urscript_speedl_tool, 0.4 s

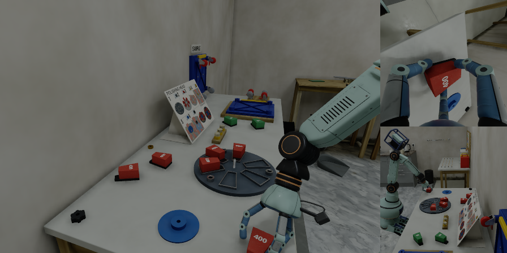R 184 463 389, -36 83 -42, -85 -48 -22, 67, tips 0 -34 147, 28 16 146, -51 29 147. Base. Camera 499, 0 36 93, 100 0 0

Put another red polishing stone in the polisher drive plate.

speedl(in_tool([0.000, 0.000, 0.000, 0.00, 0.00, 0.00]), a=5)
rq_move(193)
set_thumb([0.000, 0.024, 0.000])
set_index([-0.023, -0.014, 0.001])
set_middle([0.044, -0.025, 0.000])
set_base([0.000, 0.000, 0.000])
